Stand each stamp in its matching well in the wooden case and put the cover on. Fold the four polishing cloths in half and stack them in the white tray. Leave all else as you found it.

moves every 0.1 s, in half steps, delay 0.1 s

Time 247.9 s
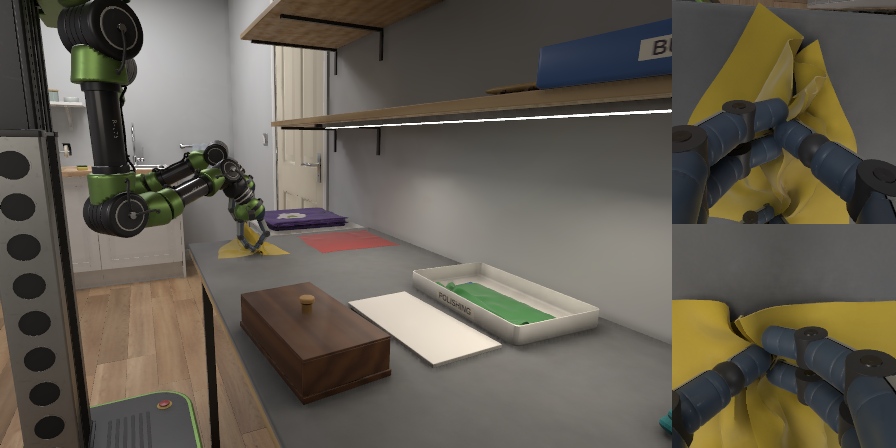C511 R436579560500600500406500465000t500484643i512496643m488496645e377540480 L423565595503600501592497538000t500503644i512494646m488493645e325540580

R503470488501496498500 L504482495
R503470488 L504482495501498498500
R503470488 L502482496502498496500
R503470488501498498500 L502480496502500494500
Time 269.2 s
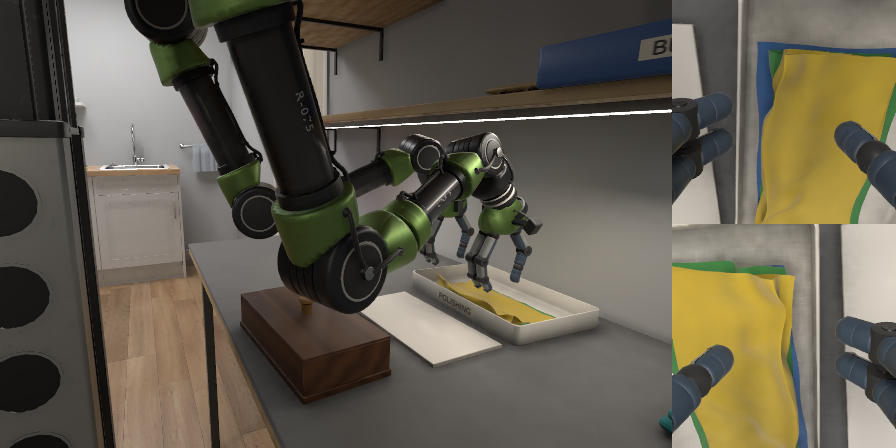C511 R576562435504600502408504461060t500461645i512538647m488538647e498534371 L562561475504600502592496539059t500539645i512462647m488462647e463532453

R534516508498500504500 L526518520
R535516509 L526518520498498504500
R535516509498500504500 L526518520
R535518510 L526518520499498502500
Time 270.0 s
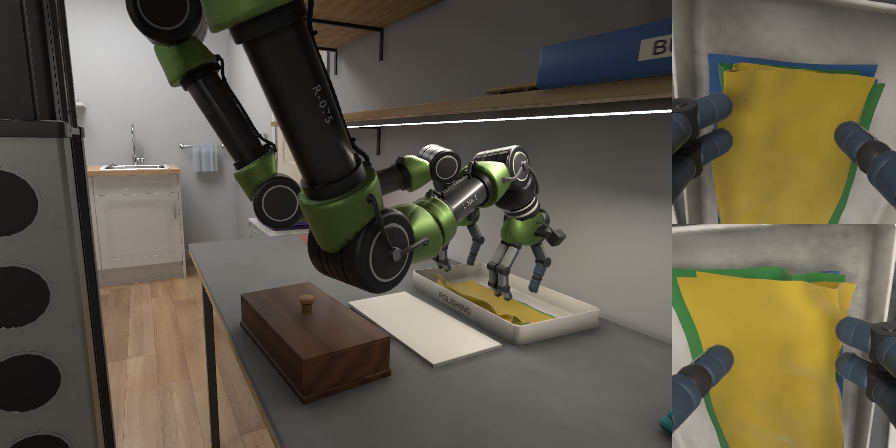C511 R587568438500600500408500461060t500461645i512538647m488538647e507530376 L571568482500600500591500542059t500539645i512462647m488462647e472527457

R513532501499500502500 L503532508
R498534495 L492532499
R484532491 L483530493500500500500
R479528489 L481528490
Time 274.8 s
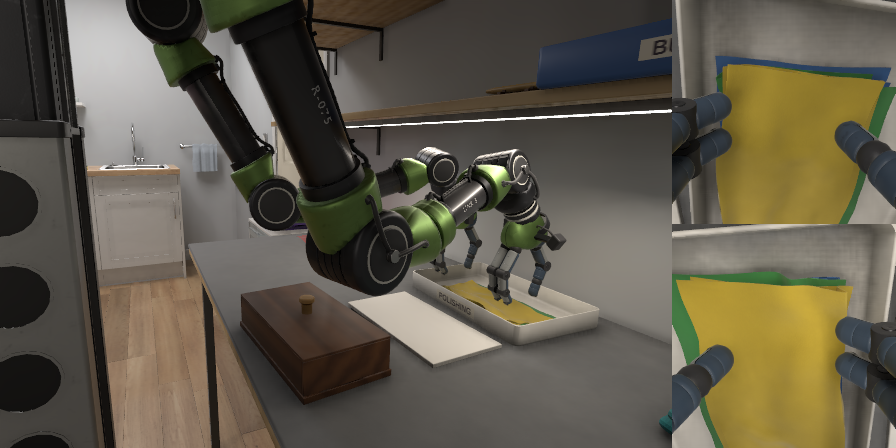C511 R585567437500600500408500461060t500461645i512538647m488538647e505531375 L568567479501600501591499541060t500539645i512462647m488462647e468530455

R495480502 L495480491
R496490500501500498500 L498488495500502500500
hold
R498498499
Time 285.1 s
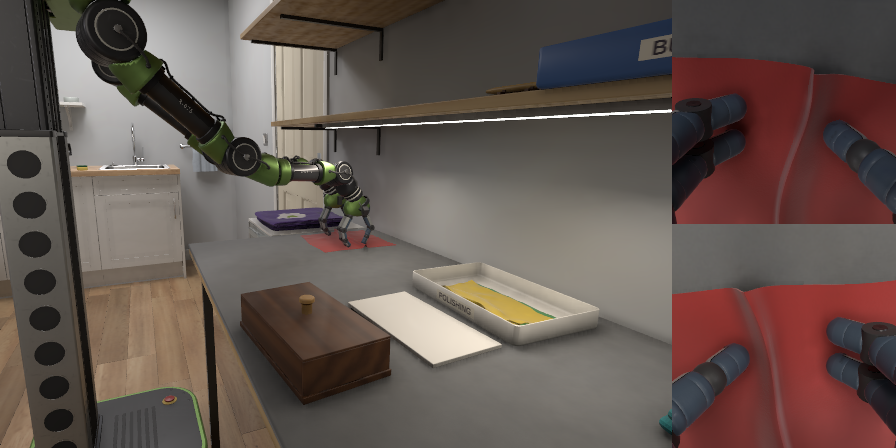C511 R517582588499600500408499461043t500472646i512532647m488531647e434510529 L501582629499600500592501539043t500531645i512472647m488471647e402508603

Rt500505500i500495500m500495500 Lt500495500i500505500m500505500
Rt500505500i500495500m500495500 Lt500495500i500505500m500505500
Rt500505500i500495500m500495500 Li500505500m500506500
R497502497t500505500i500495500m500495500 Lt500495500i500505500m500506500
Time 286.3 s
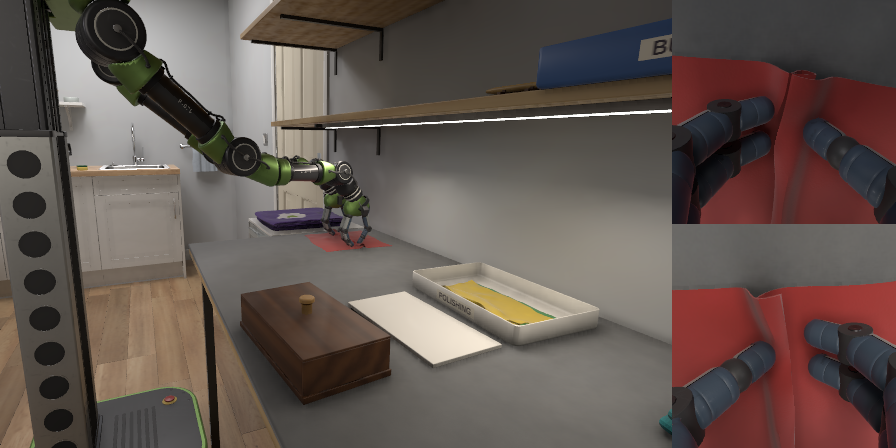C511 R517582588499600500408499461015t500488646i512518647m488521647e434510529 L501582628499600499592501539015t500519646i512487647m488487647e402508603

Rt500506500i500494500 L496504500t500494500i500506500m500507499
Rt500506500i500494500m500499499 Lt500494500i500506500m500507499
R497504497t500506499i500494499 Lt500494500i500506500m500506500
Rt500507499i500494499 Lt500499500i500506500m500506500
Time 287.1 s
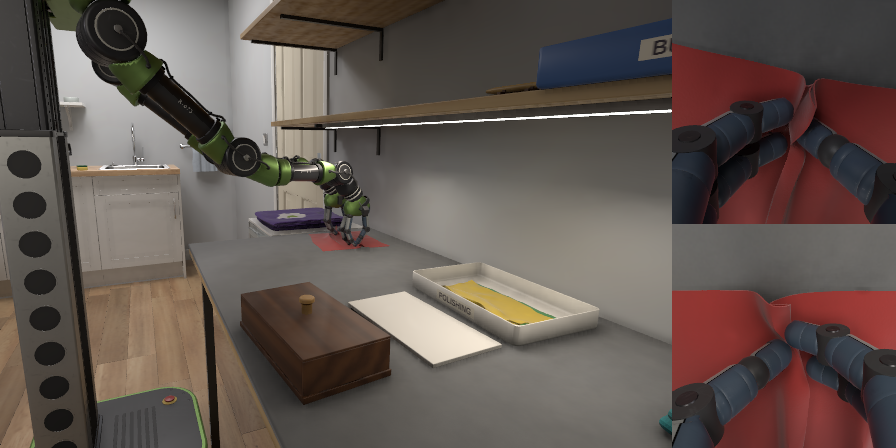C511 R518582588500600500408500461002t500496646i512509648m488520647e434511529 L501582629499600499592501539000t500513646i512497646m488496647e402508603

Rt500507497i500495498m500496499 Lt500475486i500517490m500519489
Rt500516492i500488494m500489497
Rt500524486i500482490m500483494 Lt500478488i500517491m500517491
Rt500525484i500479489m500484493
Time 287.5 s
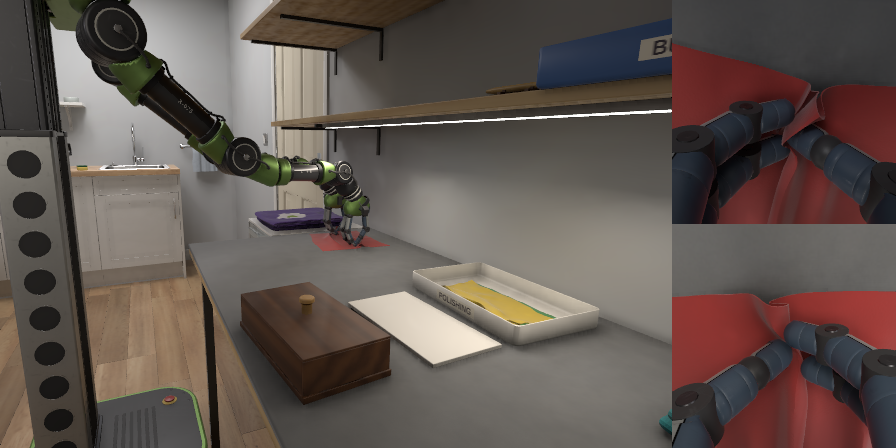C511 R518582588500600500408500461000t500497646i512509647m488514645e434510529 L500582629499600499592501539000t500510644i512497646m488498646e402508603

L496502500
Rm500490496
Rm500492497 L496504500
hold
hold
hold
L496502500
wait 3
R496496498t500522487
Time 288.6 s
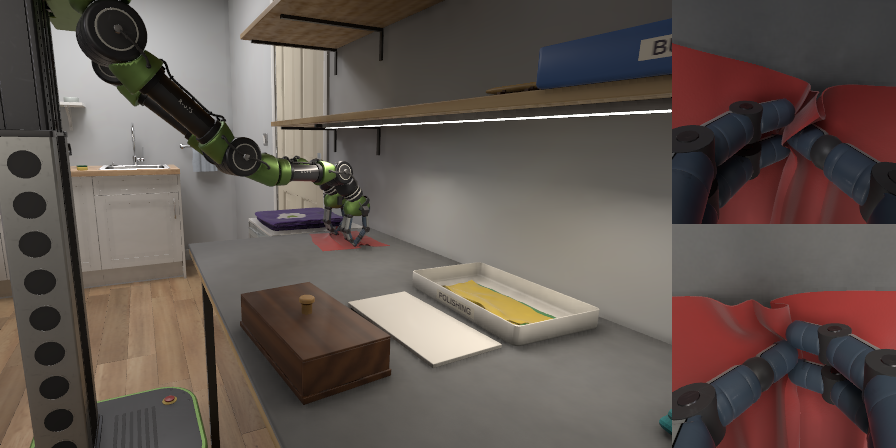C511 R518582588500600500408500461000t500499644i512510647m488509643e434510529 L500582629499600499592501539000t500510644i512497646m488498646e402508603

R495492496
R495486496
R495484496t500517489i500480490m500490496
R494480498
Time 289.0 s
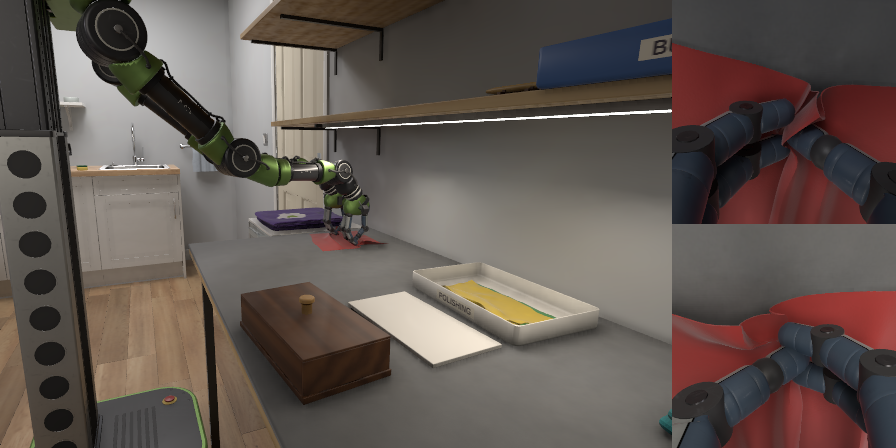C511 R517580588499600500408499461000t500506642i512505646m488510644e433511529 L500582629499600499592501539000t500510644i512497646m488498646e402508603

R494482498i500482491
R494484498t500505495i500490495m500496498
R494490498t500486502i500506499m500505501
R494494498t500476504i500514501m500512503
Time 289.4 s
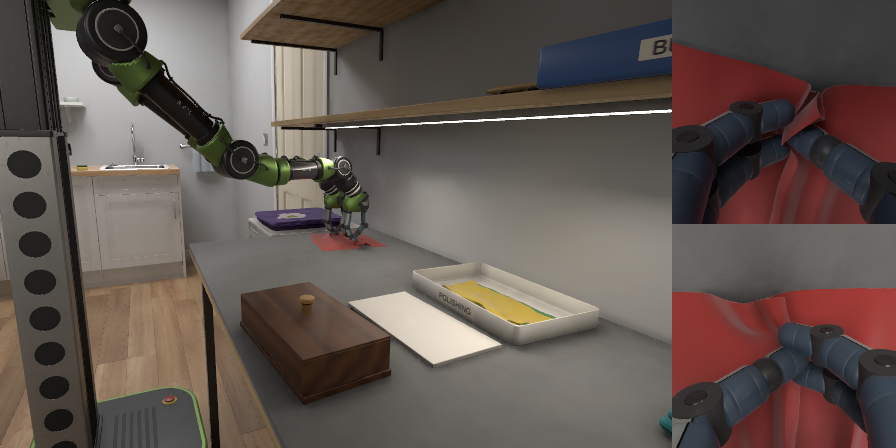C511 R517578588499600500408499461000t500503641i512506646m488510643e432512528 L500582629499600499592501539000t500510644i512497646m488498646e402508603

R494496498t500479503i500515500m500513503
Rt500480503i500514501
hold
hold
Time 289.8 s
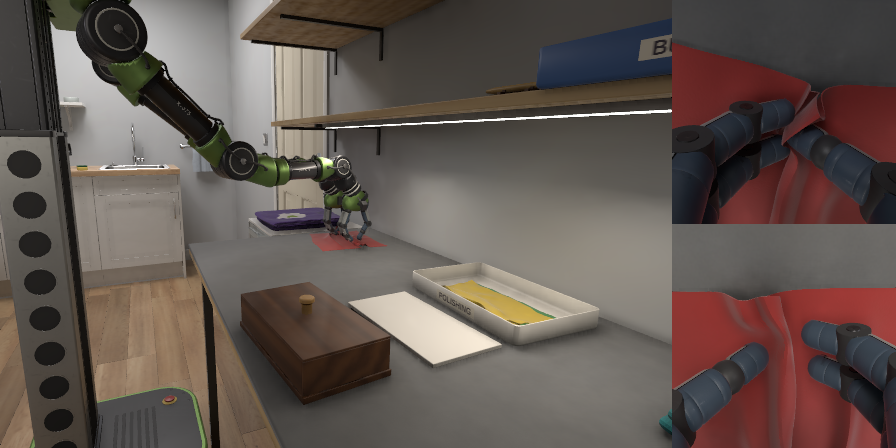C511 R516577587499600500408499461026t500478645i512521646m488522646e432513528 L500582629499600499592501539000t500510644i512497646m488498646e402508603

hold
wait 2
R493500497500502500500
R488504497500506500500
R484508496
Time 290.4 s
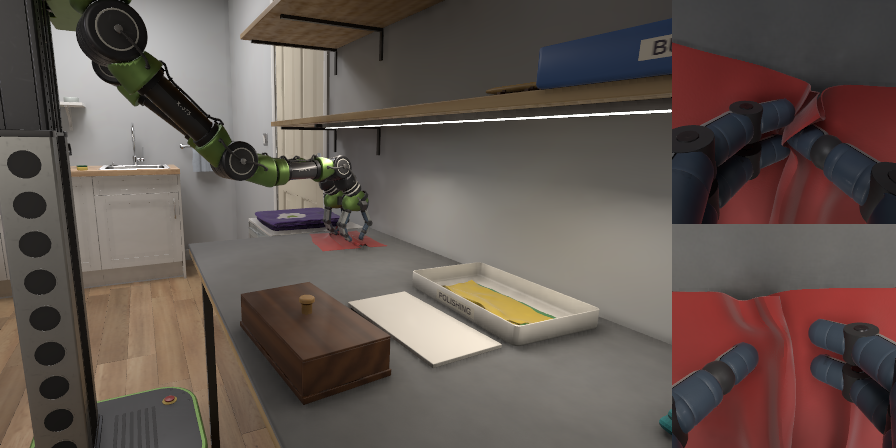C511 R516577587499600500408499462030t500476646i512523646m488523646e431514528 L500582629499600499592501539000t500510644i512497646m488498646e402508603

R486510498
R490512498
R492514499
R496512498
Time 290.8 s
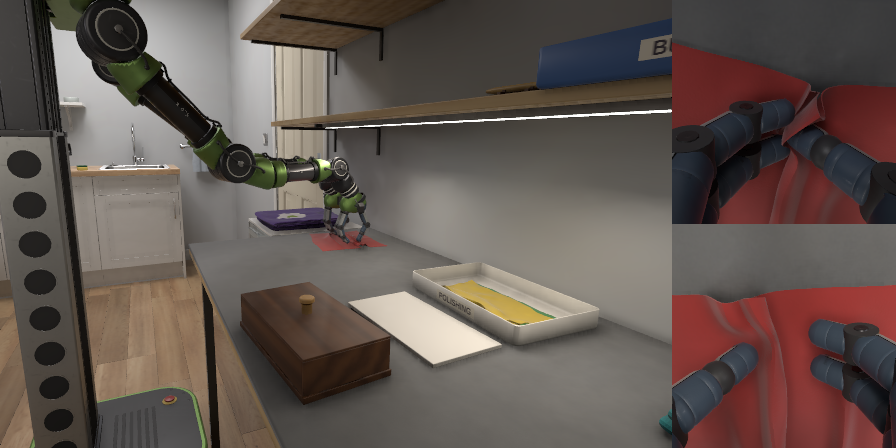C511 R514579587499600500407499464030t500476646i512523646m488523646e430515527 L500582629499600499592501539000t500510644i512497646m488498646e402508603

R496510498
hold
hold
hold
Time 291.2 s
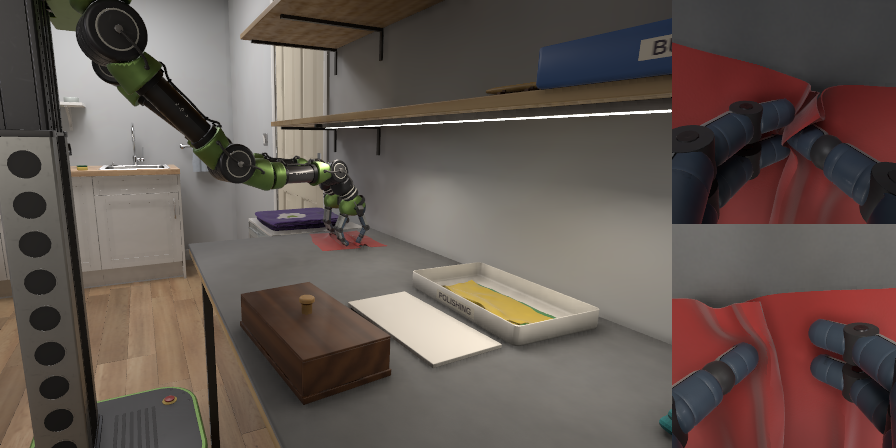C511 R514581587499600500407499464030t500476646i512523646m488523646e430515527 L500582629499600499592501539000t500510644i512497646m488498646e402508603

hold
R498500499
R498504499
R498506499
R498506499
R498506499
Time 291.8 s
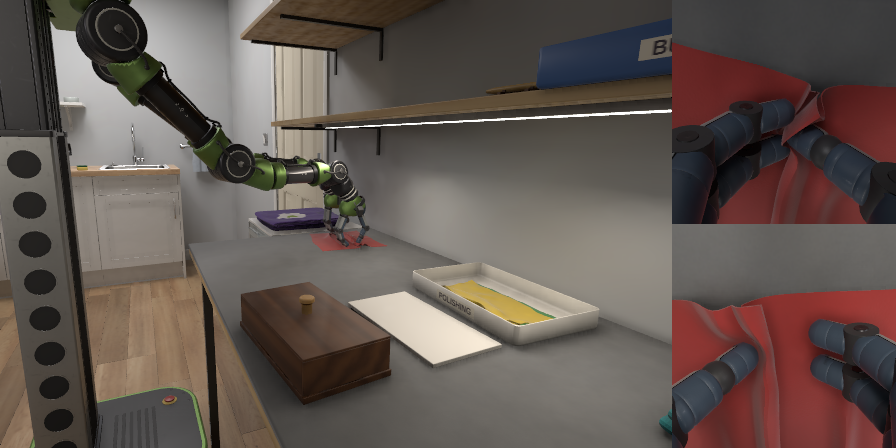C511 R514582587499600500407499464029t500477645i512523646m488523646e430515527 L500582629499600499592501539000t500510644i512497646m488498646e402508603

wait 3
Rt500498500
R496506498500500500500
Rt500504500i500496500m500496500
R496504498501500498500t500503500
Rt500503501
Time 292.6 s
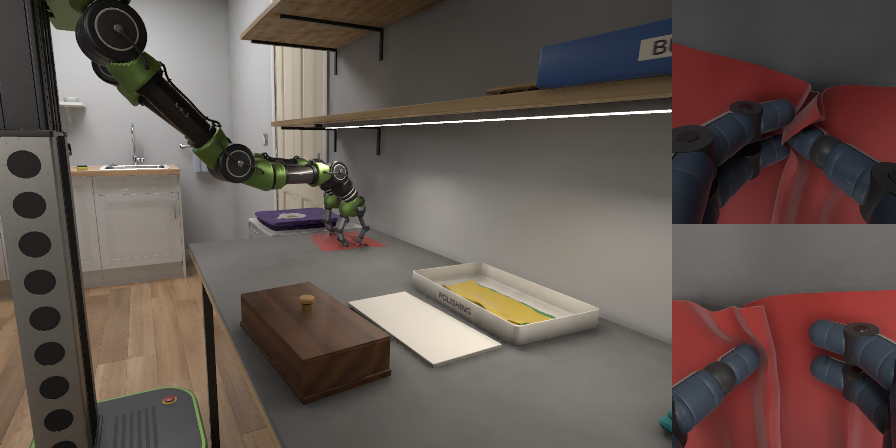C511 R514582587500600500407500464026t500479645i512521646m488521646e430515527 L500582629499600499592501539000t500510644i512497646m488498646e402508603

Rt500504500i500496500m500495500
Rt500504500i500496500
Rt500505500i500496500m500495500
R497504497i500496500m500495500
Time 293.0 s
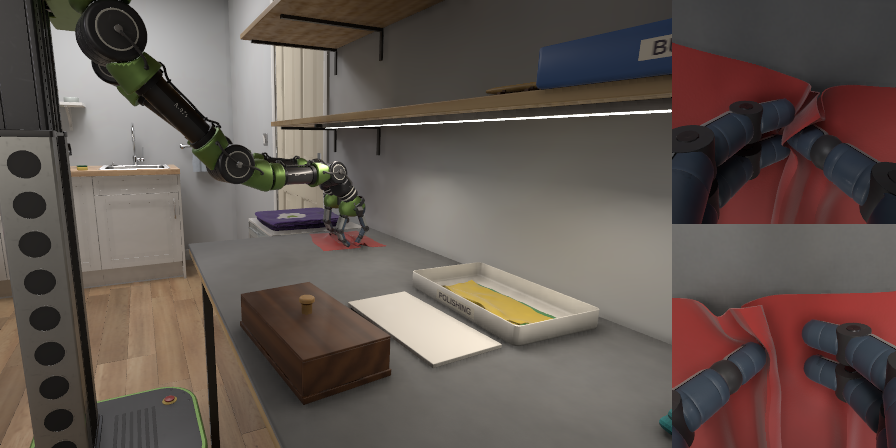C511 R514582587501600500407501464020t500481645i512519646m488518646e429515527 L500582629499600499592501539000t500510644i512497646m488498646e402508603

Rt500505500i500496500m500495500
Rt500505500i500496500m500495500
R496504498t500505500i500495500m500495500
Rt500501500m500495500
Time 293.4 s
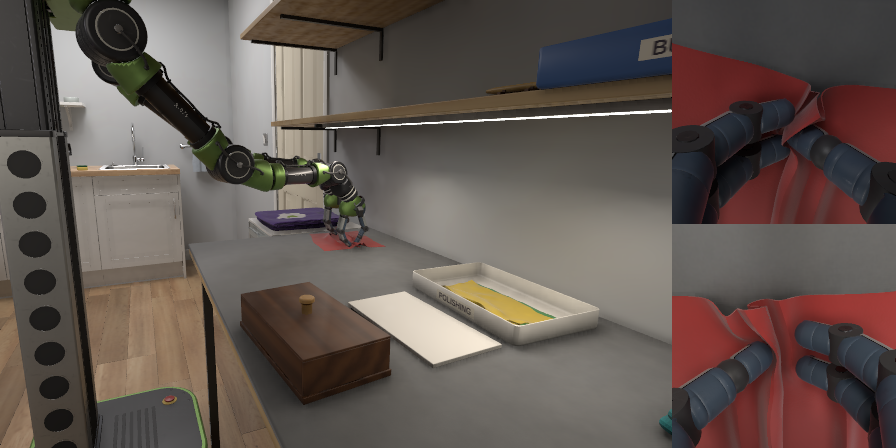C511 R514582587501600500407501464011t500485646i512514646m488513647e429515527 L500582629499600499592501539000t500509644i512497646m488498646e402508603

Rt500499500i500495500m500495500
Ri500495500m500495500
Ri500495500m500494500
Ri500495500m500494500
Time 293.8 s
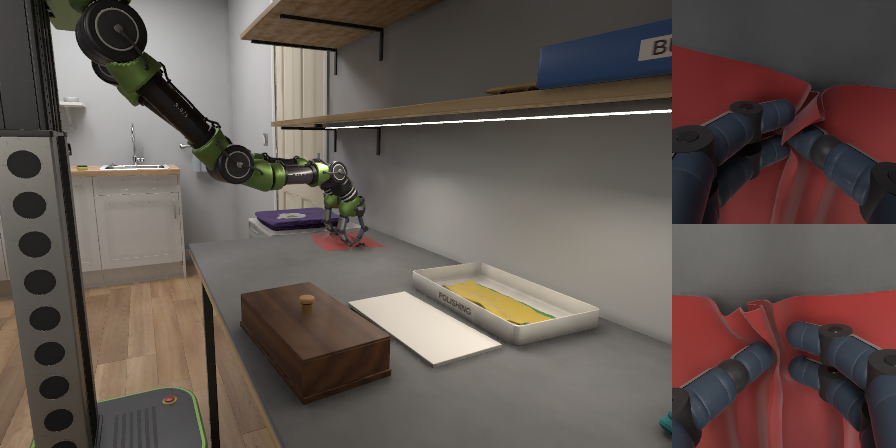C511 R514582587501600500407501464007t500484646i512508647m488508647e429515527 L500582629499600499592501539000t500510644i512497646m488498646e402508603

Ri500495500m500494500
Ri500495500m500495500
R496502498i500495500m500496500
Rt500504499i500497499m500497499
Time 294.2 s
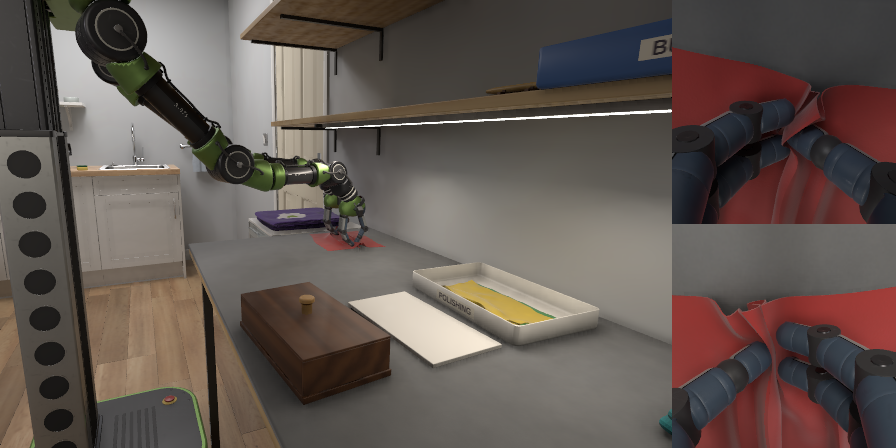C511 R514582587501600500407501464002t500484646i512503647m488502647e429515527 L500582629499600499592501539000t500510644i512497646m488498646e402508603

Rt500514494i500491495m500491495
R498504499t500523489i500486491m500485491
Rt500524488i500484491m500483490
hold
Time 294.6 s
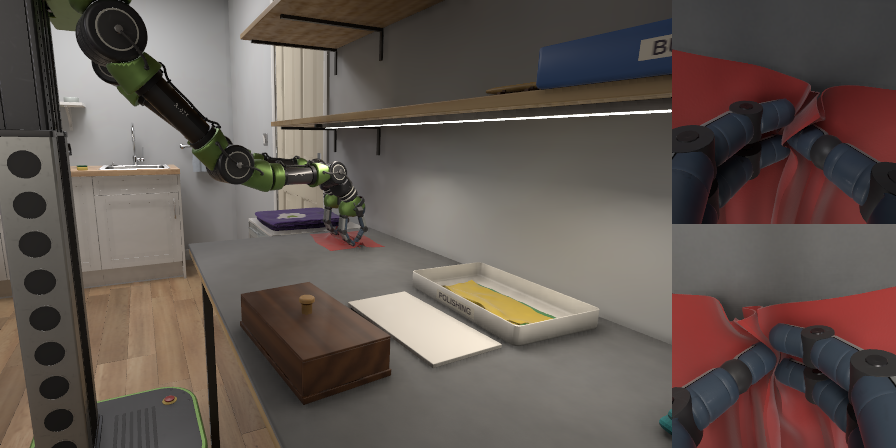C511 R514582587501600500407501464000t500488644i512500645m488501646e429515527 L500582629499600499592501539000t500510644i512497646m488498646e402508603

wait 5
R499498497 L496498498
R498492499 L494492498501502498500
R498482499501500498500 L493480497502502496500
R498470499502500496500 L491468496503502493500
R498460499502498494500 L491458496505502493500
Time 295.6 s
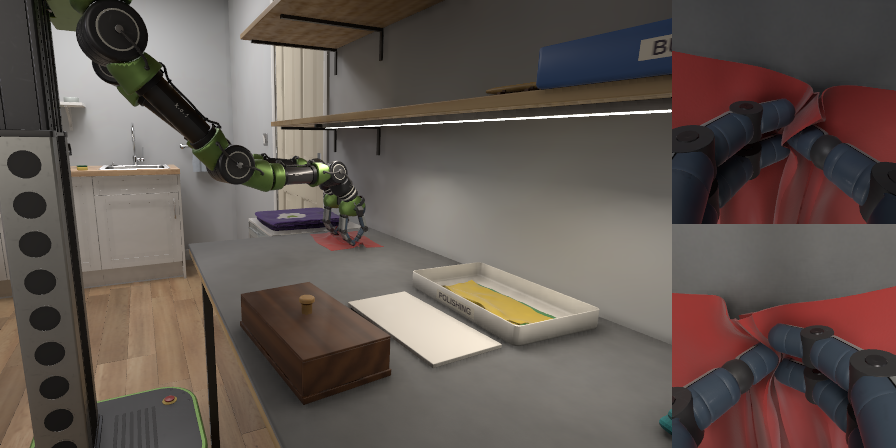C511 R514581587501600500407501464000t500488644i512500645m488501646e429515527 L500582628499600500592501538000t500509644i512497646m488498646e400510603

R498454499502498494500 L488456493505502493500
R496456500504498491500 L490454493504502491500
R496456500505500489500 L490456493505500487500
R493456497505500483500 L489456495507500483500
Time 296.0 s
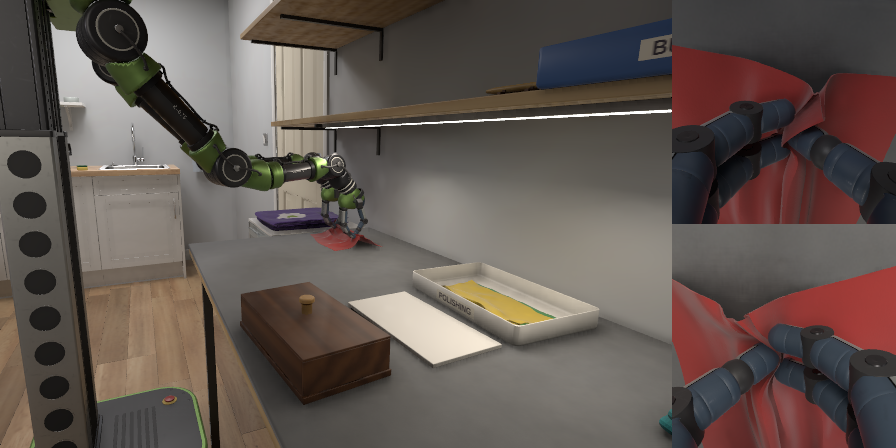C511 R514574587505600502407505463000t500488644i512500645m488501646e426518525 L499574628505600502593495537000t500509644i512498646m488498646e394516601

R491456496506500481500t500521489 L489456495508500482500
R487456495509500480500 L487454495509500480500
R487456495509500480500 L487454495509500480500
R487456495508500482500 L485456494509500480500
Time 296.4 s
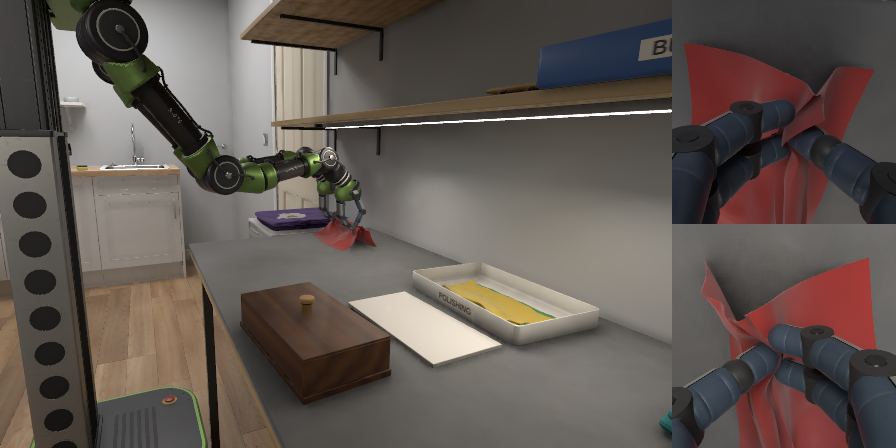C511 R513567587515599506409517463000t500488644i512500645m488501646e421523522 L497567627515599507591483537000t500509644i512498646m488498646e387522599

R487456495508500482500 L485456494509500480500
R483458493508500482500 L483458493508500482500
R482458492509500480500 L482458492508500482500
R478460491506500481500 L478460491507500483500
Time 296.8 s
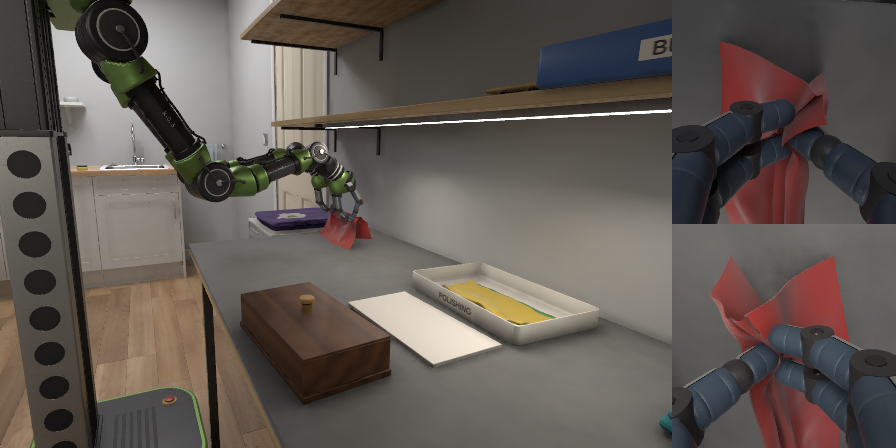C511 R511560586526596511411528464000t500488644i512500645m488501646e415528518 L495560626526596511589472536000t500509644i512498646m488498646e381527597

R474462489504500484500 L474460489504500484500
R471464487505500487500 L472464488504500486500
R471466487505500489500 L471466487505500489500
R469470485504500491500 L469468487505500489500
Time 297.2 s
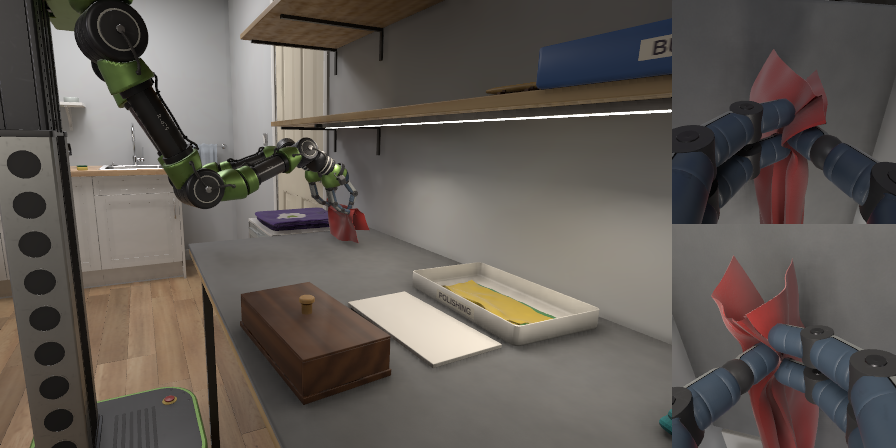C511 R508554585534593513414536465000t500488644i512500645m488501646e411530516 L492554625534593514586464535000t500509644i512498646m488498646e376529595

R468470484504500491500 L468470484505500489500
R466470483504500491500 L466470483504500491500
R465470485504500491500 L466470483504500491500
R465470485504500491500 L463470484504500491500
